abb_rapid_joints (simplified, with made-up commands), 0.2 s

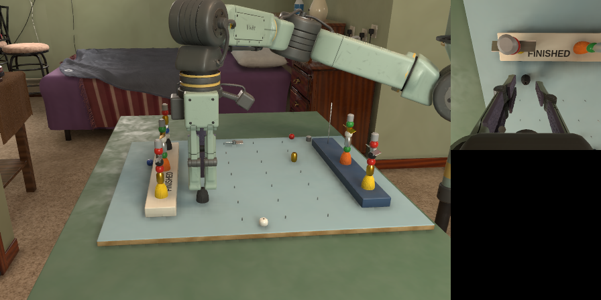R joints 29 105 -84 86 -75 97 -122, 763 147 62, 0 1 -100, 1 -100 -1, 37. Torso joints 600. Base. Camera 774 783 355, -7 -93 -37, -100 8 0
MoveAbsJ [29.3,104.9,-83.7,85.8,-75.4,96.8,-122.3], v10, fine, tool0;
g_MoveTo 37.1;
Set_torso [599.8];
Set_base [0.0,0.0,0.0];

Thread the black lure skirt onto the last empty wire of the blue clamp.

MoveAbsJ [29.6,103.5,-84.9,87.1,-76.6,95.3,-121.8], v100, fine, tool0;
Set_base [-0.1,0.0,0.0];
